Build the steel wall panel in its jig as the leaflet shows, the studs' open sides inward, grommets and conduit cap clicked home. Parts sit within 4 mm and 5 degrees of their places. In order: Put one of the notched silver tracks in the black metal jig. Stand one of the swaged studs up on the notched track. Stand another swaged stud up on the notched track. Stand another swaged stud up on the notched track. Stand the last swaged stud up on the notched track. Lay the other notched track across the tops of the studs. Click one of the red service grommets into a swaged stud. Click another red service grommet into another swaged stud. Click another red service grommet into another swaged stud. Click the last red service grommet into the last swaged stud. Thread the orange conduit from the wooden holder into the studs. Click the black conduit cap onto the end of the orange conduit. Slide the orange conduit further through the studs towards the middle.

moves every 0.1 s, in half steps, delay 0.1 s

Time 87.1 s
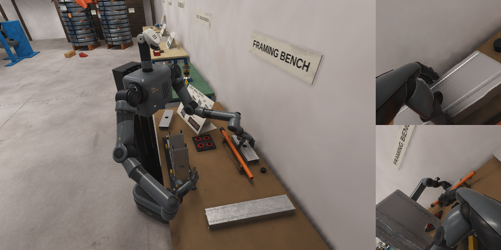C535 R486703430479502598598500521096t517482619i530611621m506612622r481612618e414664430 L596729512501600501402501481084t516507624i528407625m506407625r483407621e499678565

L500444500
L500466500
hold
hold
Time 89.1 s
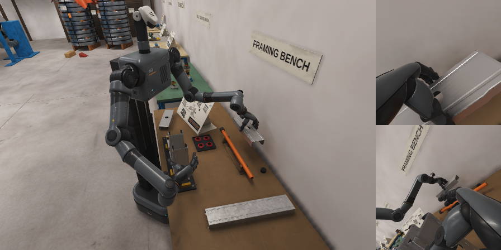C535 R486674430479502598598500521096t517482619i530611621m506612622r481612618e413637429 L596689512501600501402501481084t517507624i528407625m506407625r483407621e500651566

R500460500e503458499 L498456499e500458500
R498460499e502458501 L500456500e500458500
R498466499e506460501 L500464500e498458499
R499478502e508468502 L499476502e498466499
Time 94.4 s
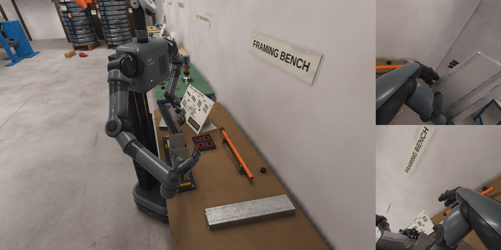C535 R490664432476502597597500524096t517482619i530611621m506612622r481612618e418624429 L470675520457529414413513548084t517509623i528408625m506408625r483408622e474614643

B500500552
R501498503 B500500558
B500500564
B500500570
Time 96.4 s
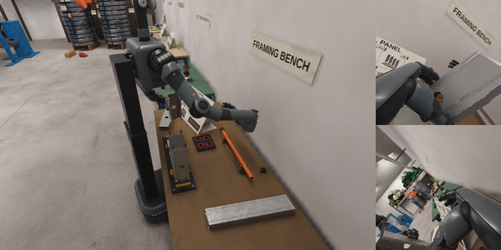C535 R550663530407502538538500593096t517482619i530611621m506612622r481612618e511624469 L468675566544529415410513458084t517509623i528408625m506408625r483408621e371613641

hold
L501498498
hold
R500500500
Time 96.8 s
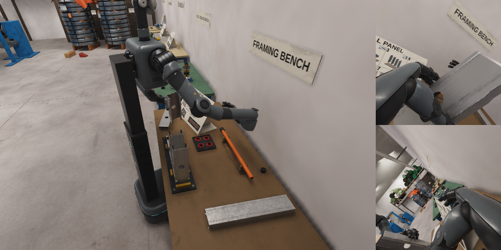C535 R550663531407502536536500593096t517482619i530611621m506612622r481612618e512624470 L468675566545529416411513457084t517509623i528408625m506408625r483408621e369614640

hold
hold
L499478490496502500500
L499458477492504498500t504457502i498526499m499514499r499507500
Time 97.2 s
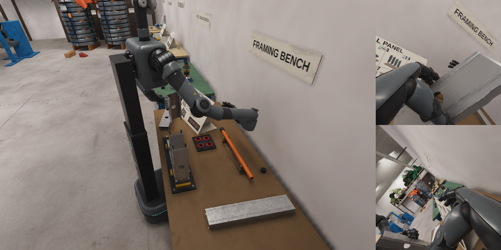C535 R550664531407502536536500593096t517482619i530611621m506612622r481612618e512624470 L468675566545529416411513457084t517509623i528408625m506408625r483408621e369614640

L498466453484510496500i498526499m499514499r499507500
L496486429475514495500i498526499m499514499r499507500
L498506417472516493500i498526498m499514499r499507500
L497520414472516493500i498526498m499514499r499507500
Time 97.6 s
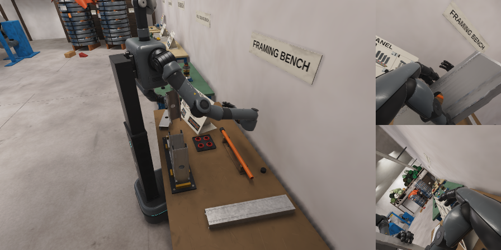C535 R550663531407502536536500593096t517482619i530611621m506612622r481612618e512624470 L467669556540518410408510461084t518509623i528408625m506408625r483408621e372617640

L496532416473516494500m499514499r499507500
L496540416473516494500i498526499r499507500
L498546421475514495500t502457502i498526499r499507500
L499552428477514496500i498526499r499507500
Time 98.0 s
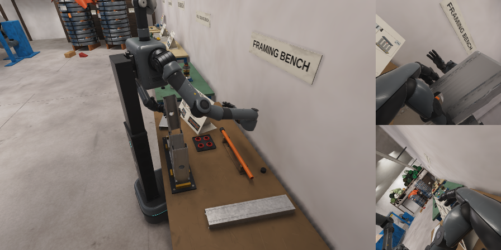C535 R550664531407502536536500593096t517482619i530611621m506612622r481612618e512624470 L466675537530497405405507470084t518509623i528409625m506408625r483408621e387631635

L497558443481512497500i498526499r499507500
L498562458488508498500i498526499r499508501
L500556475493506501500i498526499r499508501
L500544488496504500500i498526499r499508501
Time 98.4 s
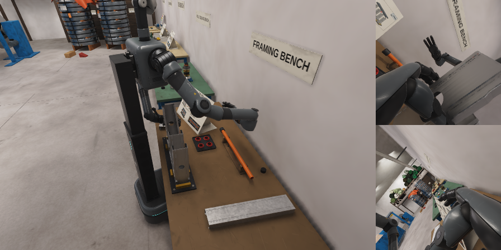C535 R550664531407502536536500593096t517482619i530611621m506612622r481612618e512624470 L465687525522482404403506477084t517509623i528408625m506408625r483408621e401642622

L499526497i498526499r499507500
Li498526499r499506500
Li498526498r499506500
Li498526498r499507500
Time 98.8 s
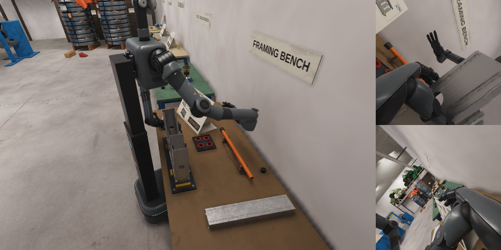C535 R550664531407502536536500593096t517482619i530611621m506612622r481612618e512624470 L465693523520480404403506479084t517509623i528408625m506408625r483408622e405644617

L500500500i498526499r499507500
L499510502i498526499r499507500
L499520502500498500500i498526499r499507500
L500520500i498526499r499507500
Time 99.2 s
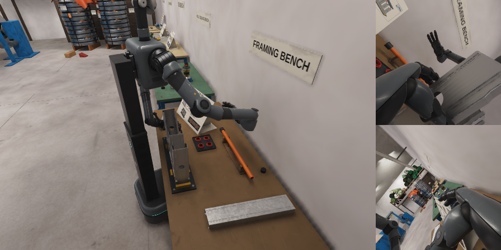C535 R550664531407502536536500593096t517482619i530611621m506612622r481612618e512624470 L465694523520480404403506478084t517509623i528408625m506408625r483408621e405644617

L498512499i498526499r499507500
L497508501i498526499r499507500
L495502502499502502500i499526498r499508500
L497502505498502503500i499526498r499508501
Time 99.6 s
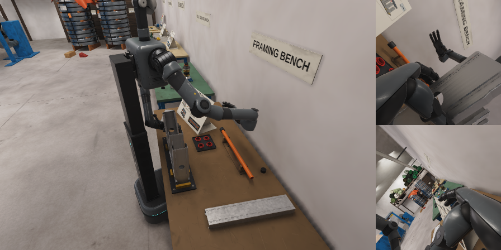C535 R550664531407502536536500593096t517482619i530611621m506612622r481612618e512624470 L465697524521480404403506478084t517509623i528408625m506408625r483408621e406645614

L502502508500500504500i499526499r499508501
L505502503503500506500i499526499m499514499r499508501
L507502495508502507500i499526499m499514499r499507500
L508502486512502507500i499526499r499506500
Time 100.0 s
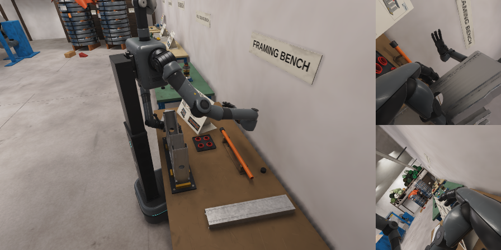C535 R550664531407502536536500593096t517482619i530611621m506612622r481612618e512624470 L465698524521481404402503478084t516509623i528408625m506408625r483408622e406645615

L509500480517500507500i499526499m499515499r499507500
L509498471521498507500i499526499m499515499r499507500
L508498468522500505500i498526499m499515499r499507500e479498497
L505498478514500503500i498526499m499514499r499507500e489498499
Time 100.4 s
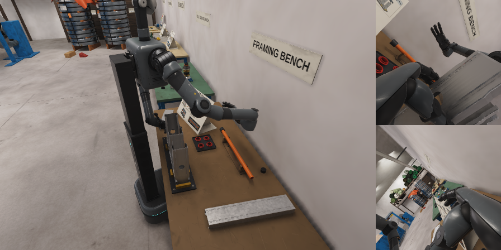C535 R550664531407502536536500593096t517482619i530611621m506612622r481612618e512624470 L467699520521494402402501479084t516509623i528408625m506408625r483408622e403644616

L502498492506500501500i499526499m499514499r499507500
Li499526499m499514499r499507500
Lt504457502i499526499m499514499r499507500
L499500502i499526499m499514499r499507500
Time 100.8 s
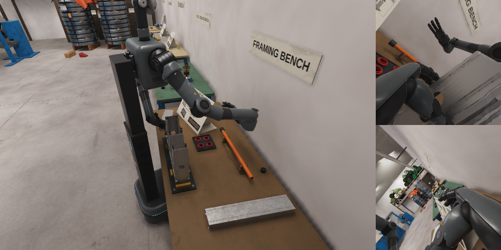C535 R550664531407502536536500593096t517482619i530611621m506612622r481612618e512624470 L468699517521501402402501479084t516509623i528408625m506408625r483408621e401644616

L500510500i499526499m499514499r499507500
L500522500i499526499m499514499r499507501
L500526500i499526499m499514499r499507501
L500526500i499526499m499514499r499507501
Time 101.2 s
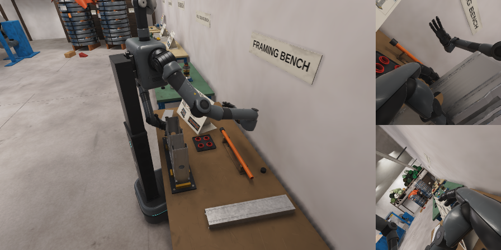C535 R550664531407502536536500593096t517482619i530611621m506612622r481612618e512624470 L468702517521501402402501479084t517509623i528408625m506408625r483408622e403644615

L500522500i499526499m499514499r499507500
L500516500i499526499m499514499r499506500
Li499526499m499514499r499506500
Li499526499m499514499r499506500
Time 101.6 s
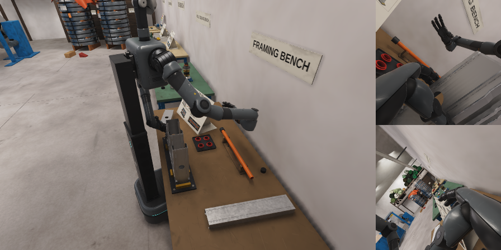C535 R550663531407502536536500593096t517482619i530611621m506612622r481612618e512624470 L468706517521501402402501479084t518509623i528408625m506408625r483408622e406645612

Lt502457502i499527499m499514499r499507500
Li499527499m499515499r499507500
L497506501t501468503i499520499m499511499r499505500
Lt500489502i500507500m500504500r500502500
Lt500501500i500499500m500499500r500499500
Lt500501499i500499500m500499500r500498500
Lt500501499i500498500m500498500r500498500
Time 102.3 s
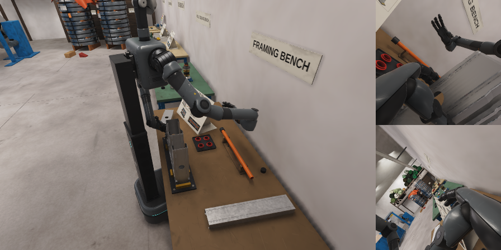C535 R550664531407502536536500593096t517482619i530611621m506612622r481612618e512624470 L468706517521501402402502479088t518511623i528406625m506407625r483407621e406645611

Lt500502499i500498501m500498500r500498500
L499500502t499507496i501493500m500493500r499493500
Li501489498m500487500r499491500
Lt499504498m500488499r499491499
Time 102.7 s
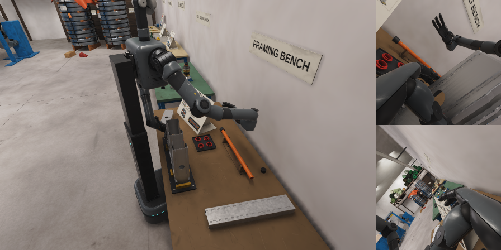C535 R550664531407502536536500593096t517482619i530611621m506612622r481612618e512624470 L468706517521501402402501479096t518515620i528400625m506401625r483402622e406645611

Lm500493499r499493499
L498500503t499503499i501494497m500494497r499491497
L494500524t500502499
L490500547t500500501
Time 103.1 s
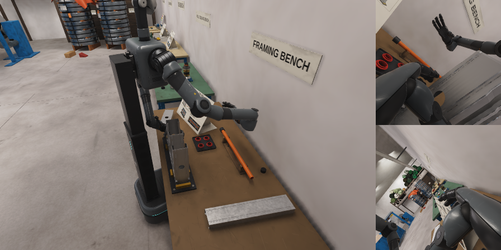C535 R550664531407502536536500593096t517482619i530611621m506612622r481612618e512624470 L468706518521501402402501479096t517519619i529392622m506390623r482391620e405645612

L487492561t500499501
L487482561
L492486539t500499500
hold
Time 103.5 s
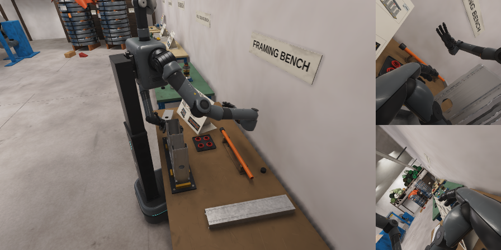C535 R550663531407502536536500593096t517482619i530611621m506612622r481612618e512624470 L465704530521502402402501479096t517518619i530389621m506388622r482388618e402642622

hold
L499500497
hold
hold
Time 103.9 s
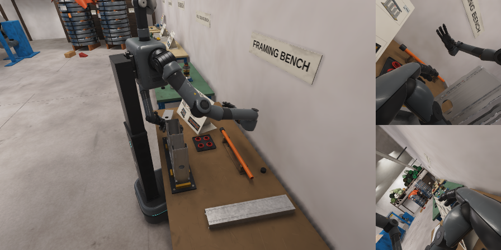C535 R550664531407502536536500593096t517482619i530611621m506612622r481612618e512624470 L465704530521501402402501479096t517518619i530389621m506388622r482388618e402642623

hold
L499500502
hold
hold
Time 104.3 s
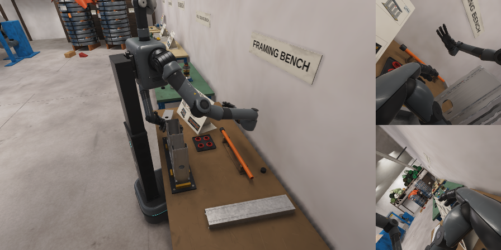C535 R550663531407502536536500593096t517482619i530611621m506612622r481612618e512624470 L465704531521501402402501479096t517518619i530389621m506388622r482388618e402642623

hold
hold
L494502519509502500500
L489506540520504502500
L487506557529504502500
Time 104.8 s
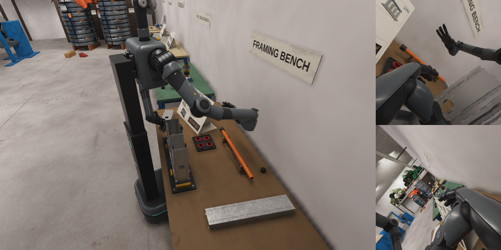C535 R550664531407502536536500593096t517482619i530611621m506612622r481612618e512624470 L464704532520504402402501480096t517518619i530389621m506388622r482388618e401641625

L484504566533504502500
L482504570533504502500
L483502568533506502500
L483500568536506502500
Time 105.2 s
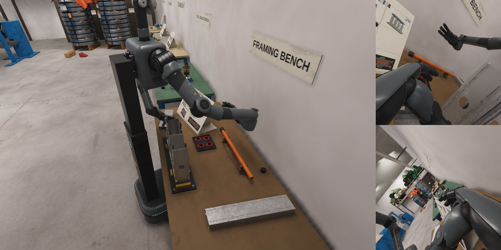C535 R550663531407502536536500593096t517482619i530611621m506612622r481612618e512624470 L461706546517527405401503484096t517518619i530389621m506388622r482388618e393633635

L483500568536504502500
L481500567533504502500
L483498568533506502500
L484498566533506502500
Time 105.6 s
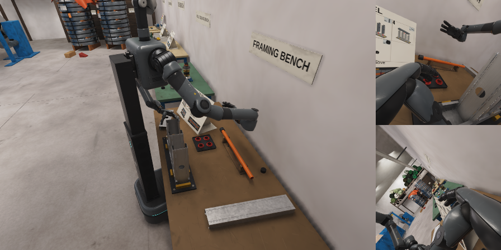C535 R550664531407502536536500593096t517482619i530611621m506612622r481612618e512624470 L457707561512551415401505489096t517518619i530389621m506388622r482388618e382623642

L484500566536506502500
L482500565536504502500
L482500565534504501500
L482500565533504502500
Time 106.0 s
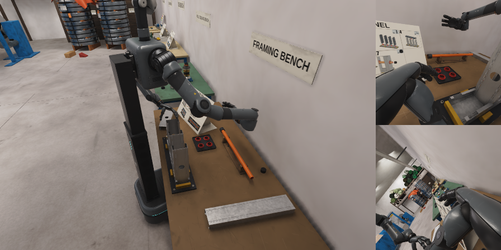C535 R550664531407502536536500593096t517482619i530611621m506612622r481612618e512624470 L453707577508571430400506495096t517518619i530389621m506388622r482388618e370614641

L484500566535506503500
L482504565535506503500
L482506565536504502500
L483508564536504502500
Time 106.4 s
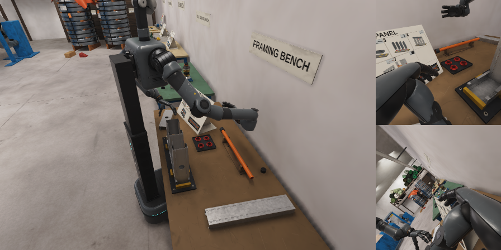C535 R550663531407502536536500593096t517482619i530611621m506612622r481612618e512624470 L449708592504587450400505501096t517518619i530389621m506388622r482388618e361608636

L484510562535506503500
L484514562535504503500
L483522564536504502500
L483534559536506502500
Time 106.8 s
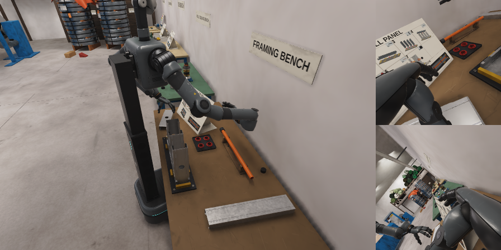C535 R550663531407502536536500593096t517482619i530611621m506612622r481612618e512624470 L446711606501597475400502505096t517518619i530389621m506388622r482388618e355607628

L486546554533506502500
L489554537524504502500
L494552519515502502500
L499532506
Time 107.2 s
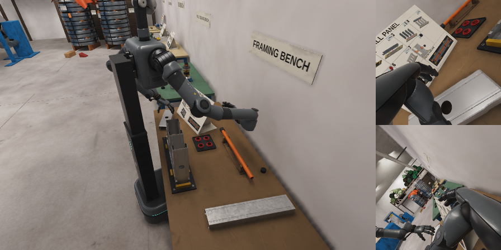C535 R550663531407502536536500593096t517482619i530611621m506612622r481612618e512624470 L442720619499600497400499510096t517518619i530389621m506388622r482388618e354612620

L502510501503500499500
hold
hold
L500500500
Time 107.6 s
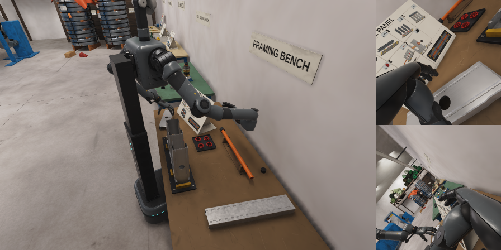C535 R550664531407502536536500593096t517482619i530611621m506612622r481612618e512624470 L442724620499600500401499510096t517518619i530389621m506388622r482388618e355615617

hold
hold
L503500499
hold
hold
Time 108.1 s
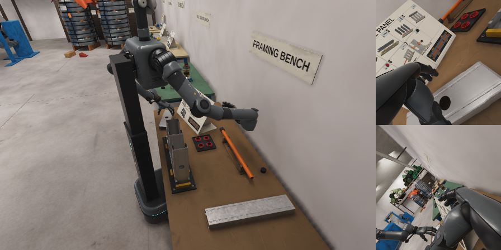C535 R550664531407502536536500593096t517482619i530611621m506612622r481612618e512624470 L443724619499600500401499510096t517518619i530389621m506388622r482388618e355615617

hold
L498522503
L499542506500502500500
L500546504
L501538503
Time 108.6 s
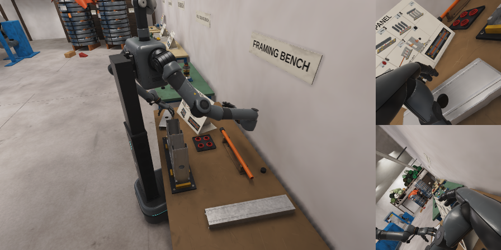C535 R550663531407502536536500593096t517482619i530611621m506612622r481612618e512624470 L442729620499600501401499511096t517518619i530389621m506388622r482388618e357618617

L500526500
L498516499
L500508500
hold
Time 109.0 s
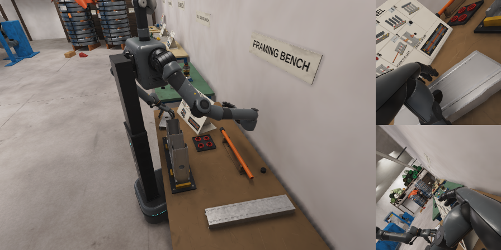C535 R550664531407502536536500593096t517482619i530611621m506612622r481612618e512624470 L442735620499600500401499511096t517518619i530389621m506388622r482388618e360621617

hold
Lt500497502i500504502m500503502r500503502
Lt500495503i499506503m500506503r501505503
Lt500494503m500506502r501505502
Lt500494502i499505502m500506501r501506501
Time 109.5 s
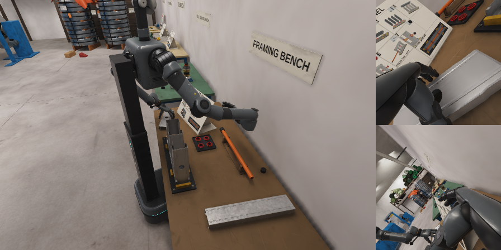C535 R550664531407502536536500593096t517482619i530611621m506612622r481612618e512624470 L442736621499600500401499511096t517516621i529392622m506390624r482390620e361622617

Lt500495501i500504501m500505500r500505500
Lt500495501m500505500r500505500
Lt500499500i499505500m500505500r500505500
Lt499497501i499506500m500505500r500505500
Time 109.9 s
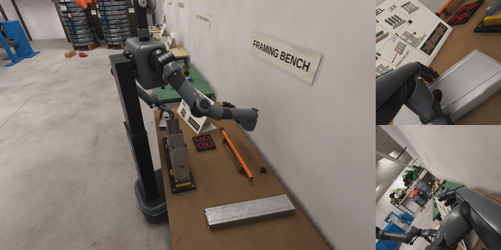C535 R550664531407502536536500593096t517482619i530611621m506612622r481612618e512624470 L442735620499600500401499511094t517509623i529398624m506398625r482398621e361622617

Lt499493500i500504500m500505500r500505500
Li500499500m500505500r500505500
Lt500499500i500502500m500501500r501506500
Lt501484503i499512502m500505501r500503501
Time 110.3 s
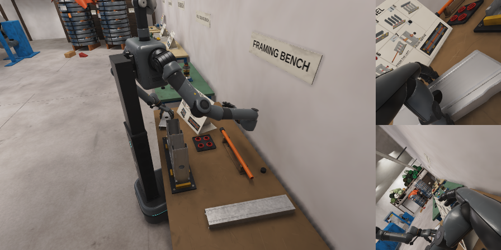C535 R550664531407502536536500593096t517482619i530611621m506612622r481612618e512624470 L442736620499600500401499511087t517505623i528401624m506402624r483402621e361622617

Lt501465501i498522501m500510500r500506501
Lt502450497i498527500m500514499r500507501
hold
Lt503452496i498528500m500515499
hold
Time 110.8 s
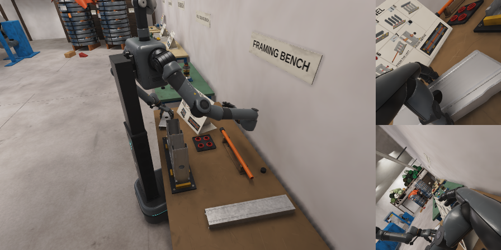C535 R550663531407502536536500593096t517482619i530611621m506612622r481612618e512624470 L442735620499600500401499511083t516503624i528404625m506404625r483404621e361622617

hold
L500484500
L500468500
L500454500
L500442500
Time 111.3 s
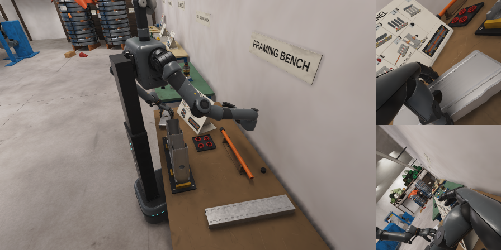C535 R550664531407502536536500593096t517482619i530611621m506612622r481612618e512624470 L442731621499600500401499511083t516503624i528404625m506404625r483403621e359620617

L500438500
L499446497
L500468500
hold
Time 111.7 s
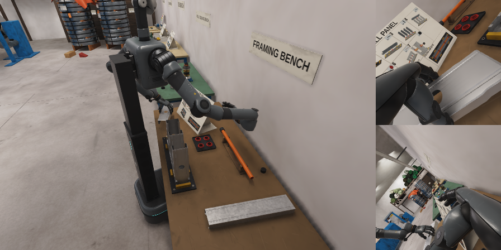C535 R550663531407502536536500593096t517482619i530611621m506612622r481612618e512624470 L442719620499600500401499511083t516503624i528404625m506404625r483403621e354612619

hold
hold
L499488490491498495500
L496476479483496490500
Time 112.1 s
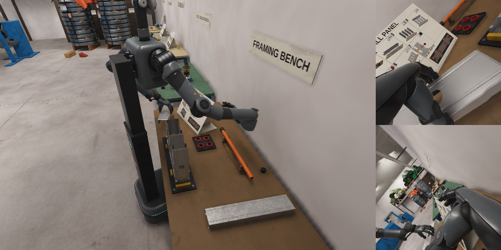C535 R550664531407502536536500593096t517482619i530611621m506612622r481612618e512624470 L442719620500600500401500511083t516503624i528404625m506404625r483403621e354612619

L491472470475494488500
L490470465468492487500
L487470461467492486500
L487470461466494488500
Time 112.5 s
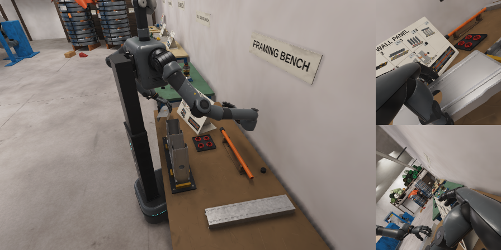C535 R550663531407502536536500593096t517482619i530611621m506612622r481612618e512624470 L441713613509597480401510505083t516503624i528404625m506404625r483403621e353605625

L487468461465496492500
L489468462464496494500t505452496i498528500r500507501
L492468461463496496500
L494468462463498496500
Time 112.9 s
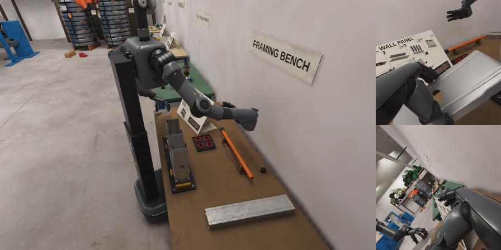C535 R550663531407502536536500593096t517482619i530611621m506612622r481612618e512624470 L438706603516588456401517497083t516503624i528404625m506404625r483403621e355598635

L498468462464500498500
L502472464463502500500
L505474462463502500500e541502541
L508476461462502502500
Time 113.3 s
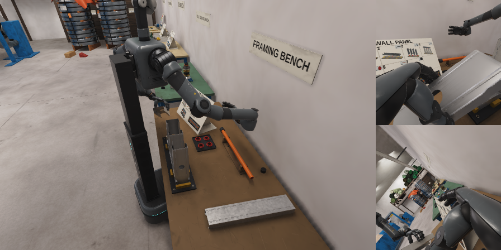C535 R550663531407502536536500593096t517482619i530611621m506612622r481612618e512624470 L438699594517573434402516492083t517503624i528404625m506404625r483404621e363596645

L513478459462502502500
L514478458463502500500
L518480455463502500500
L521484454463502500500
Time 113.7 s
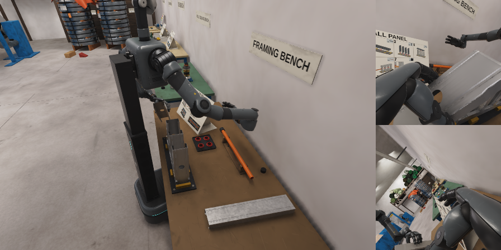C535 R550664531407502536536500593096t517482619i530611621m506612622r481612618e512624470 L441694585516552416401513489083t517503624i528404625m506404625r483404621e370600650

L522488455464500498500
L524490452463500498500
L527492451463500498500
L528494449464498498500
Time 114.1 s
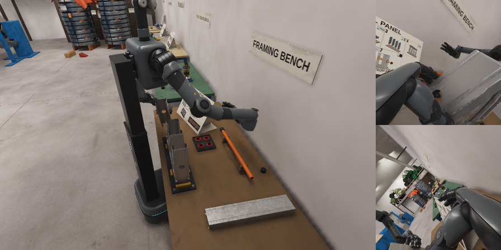C535 R550664531407502536536500593096t517482619i530611621m506612622r481612618e512624470 L446691574516527405401510486083t517503624i528404625m506404625r483404621e376610649

L528496449464498498500
L529500448464498498500
L531504448465498497500
L530510450466496495500
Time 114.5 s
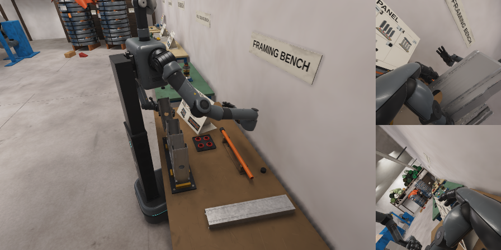C535 R550663531407502536536500593096t517482619i530611621m506612622r481612618e512624470 L453690563518500402402507482083t517503624i528404625m506404625r483404621e383623643

L525518459472496496500
L518522471480498498500
L509514484488500500500
hold
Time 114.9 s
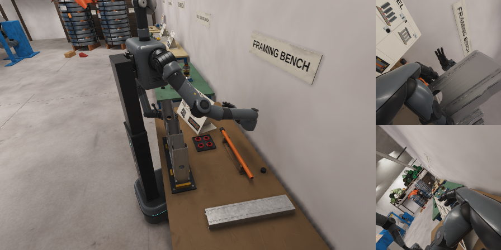C535 R550664531407502536536500593096t517482619i530611621m506612622r481612618e512624470 L458693555520481404402506479083t517503624i528404625m506404625r483403621e391634632

hold
L499500502
L500502500
L498510499501498498500t503453496i498528500r500506500
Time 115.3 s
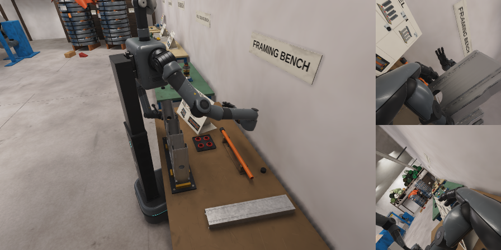C535 R550663531407502536536500593096t517482619i530611621m506612622r481612618e512624470 L458693555519480404402505479083t517503624i528404625m506404625r483403621e392635631

L497520501501496498500
L497520501
L498514499i498528500r500508501
L497508501499500502500
